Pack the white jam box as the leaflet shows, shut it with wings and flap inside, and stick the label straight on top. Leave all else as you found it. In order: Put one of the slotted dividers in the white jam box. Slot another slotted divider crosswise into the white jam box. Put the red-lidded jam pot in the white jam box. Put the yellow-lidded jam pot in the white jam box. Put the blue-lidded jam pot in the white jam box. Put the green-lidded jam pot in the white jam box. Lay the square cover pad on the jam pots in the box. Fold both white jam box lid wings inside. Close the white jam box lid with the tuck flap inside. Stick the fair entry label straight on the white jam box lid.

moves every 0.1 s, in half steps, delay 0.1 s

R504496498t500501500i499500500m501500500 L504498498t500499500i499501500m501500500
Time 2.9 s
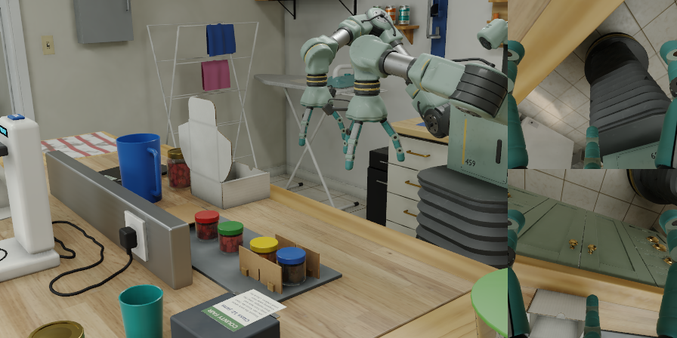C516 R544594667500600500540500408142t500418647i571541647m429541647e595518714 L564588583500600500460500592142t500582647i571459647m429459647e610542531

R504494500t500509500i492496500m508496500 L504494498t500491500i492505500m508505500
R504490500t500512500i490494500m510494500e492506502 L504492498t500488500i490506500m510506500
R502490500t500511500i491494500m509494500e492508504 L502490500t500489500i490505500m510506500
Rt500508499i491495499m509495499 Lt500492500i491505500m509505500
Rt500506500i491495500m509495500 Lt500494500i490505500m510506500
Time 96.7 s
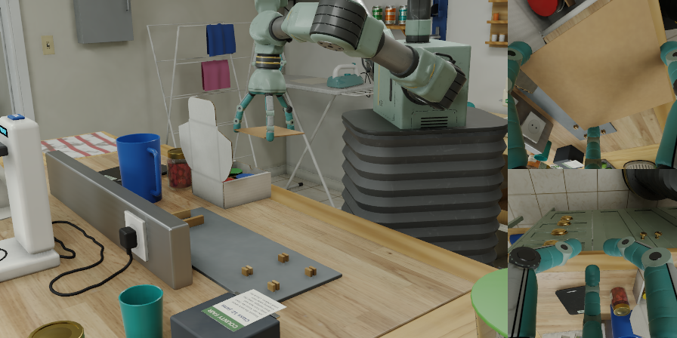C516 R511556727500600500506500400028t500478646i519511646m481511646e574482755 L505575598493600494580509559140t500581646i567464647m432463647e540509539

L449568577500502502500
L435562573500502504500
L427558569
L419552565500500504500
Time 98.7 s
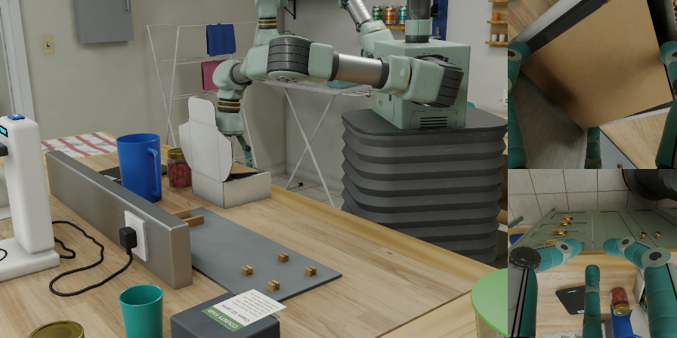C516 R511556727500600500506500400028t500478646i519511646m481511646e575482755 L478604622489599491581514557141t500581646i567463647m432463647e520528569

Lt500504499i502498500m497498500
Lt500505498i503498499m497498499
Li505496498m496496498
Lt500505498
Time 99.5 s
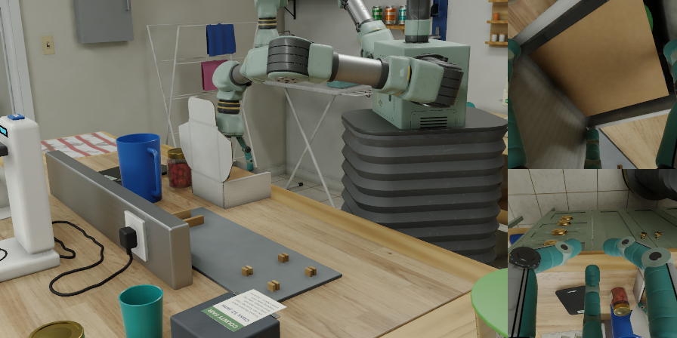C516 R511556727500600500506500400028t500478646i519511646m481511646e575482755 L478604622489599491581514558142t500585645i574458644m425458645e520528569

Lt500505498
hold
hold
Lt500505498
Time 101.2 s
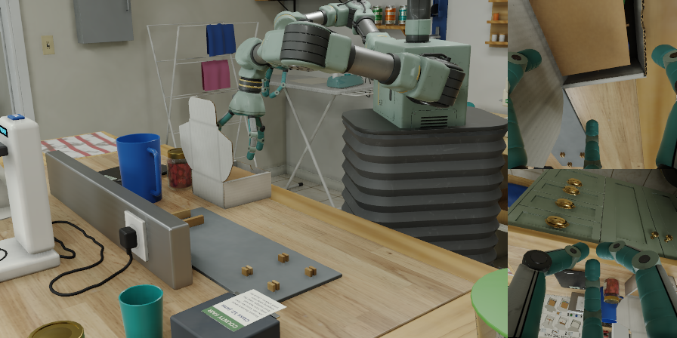C516 R510575746470594483534494406009t500488646i511507646m489507646e593513781 L491589615482598498560513579119t500574647i555468647m444467647e528521552

R484530514494470532500t500504500i496497500m504497500 L561478455514458510500t500489500i496502500m504503500
R480526506494470530500t500504500i496498500m504498500 L555480453514460512500t500491500i497502500m504503500
R476522498494468530500 L549482449514460510500t500491500
R472518488496468530500t500504498i494497497m506497497 L539486441516460510500t500501500i498501500m503501500
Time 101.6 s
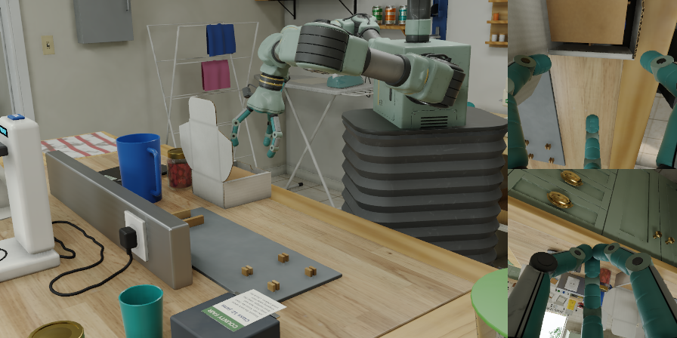C516 R506581749456585472552499414001t500492647i507504647m493504647e600524785 L501585607476597501536508593099t500562647i548472647m451472647e535521539

R470512480496468530500t500505498 L531488434516458510500t500499500i492504500m508504500
R468508472498468528500i494496497m506496497 L527490430516458510500t500498500i499500500m501500500
R468506464498466528500 L523490428514458512500i499501500m501501500
R465502458498466528500 L521490426514460512500t500496500i503498500m497498500
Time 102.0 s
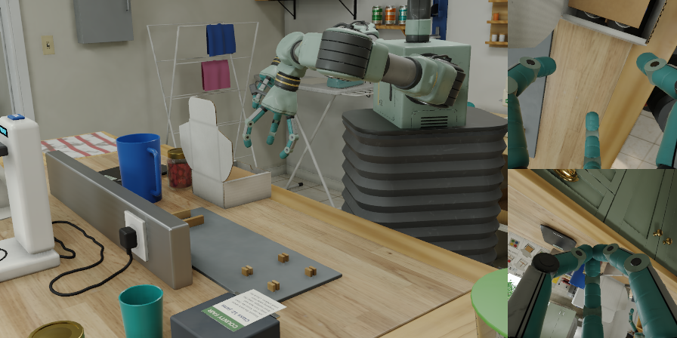C516 R500584745448576460568507427000t500493647i507504647m493504647e599531786 L507583596468595504511500599090t500558647i543475647m457475647e545523526

R463500451500466528500 L519490426514460510500
R461498447500466528500 L519490428516460510500i502499500m498499500
R459496441502466528500 L515490430516458510500
R457496433502464528500 L505492438514458512500
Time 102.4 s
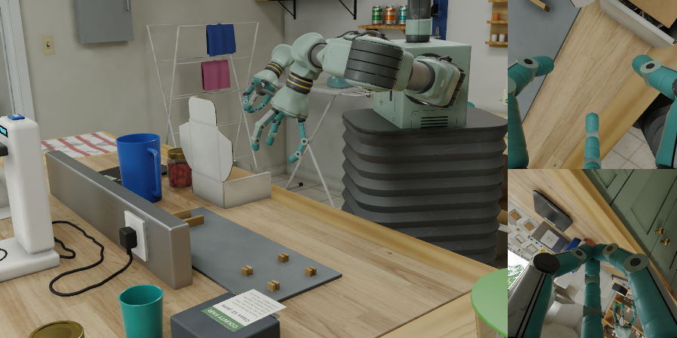C516 R493584737446566448580520443000t500493647i507504647m493504647e592541787 L510581583461592503486490598091t500555647i546473647m454473647e557527514

R457494429504464528500 L489492448514458512500
R455494425504464526500 L469494460514460512500
R453494425504466526500 L450496469514460512500
R451494419504466526500 L438496479514458512500
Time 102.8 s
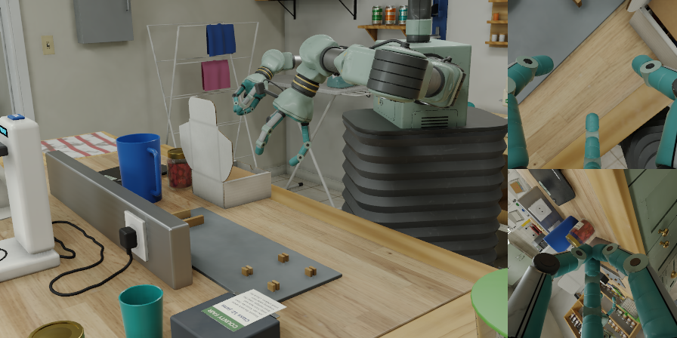C516 R484583724449558437586535463000t500493647i507504647m493504647e581555785 L508580573453589501462479590091t500554647i546473647m454473647e565531509

R451494417506466526500 L432498483516458512500
R451494415508466526500 L432496485516458512500
R449492413508466526500 L432496485516460512500
R449492409508466524500 L432496487514460512500
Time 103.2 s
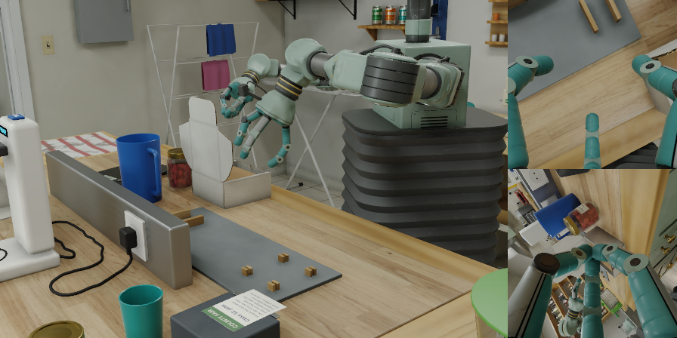C516 R475583710455553428585549483000t500493647i507504647m493504647e566567778 L496580569448585496442468575091t500554647i546473647m454473647e561533510

R447494409510464524500 L434498489514462510500
R447494407510464524500 L440498501510468510500
R445496407510466526500 L446496513508476508500
R443496407510466526500 L454496529504486506500
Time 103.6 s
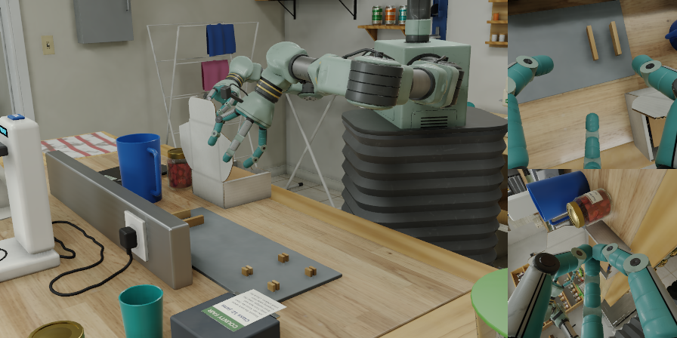C516 R465582693465551421578562505000t500493647i507504647m493504647e548572766 L483580567444583490428458556091t500554647i546473647m454473647e555535514

R443496409512466526500i494497497m506497497 L464496536
R441496409512466526500 L480498528502498502500
R441498409512466524500
R443498411512468524500
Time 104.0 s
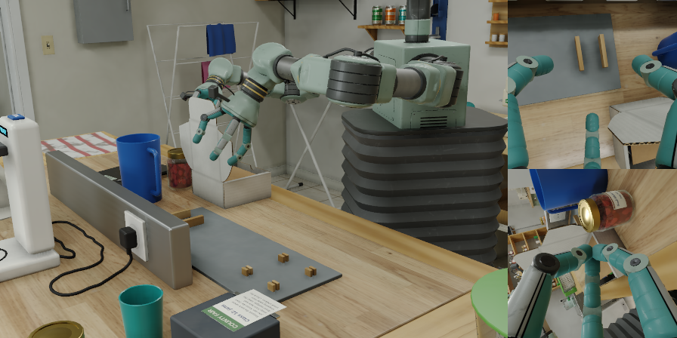C516 R454582676474551418564573525000t500493647i506504647m494504647e532571751 L475580573443581488426456550091t500554647i546473647m454473647e547534520

R445498415512470524500 L504496498
R449498423512472522500
R455500433510474520500
R461500443508478518500
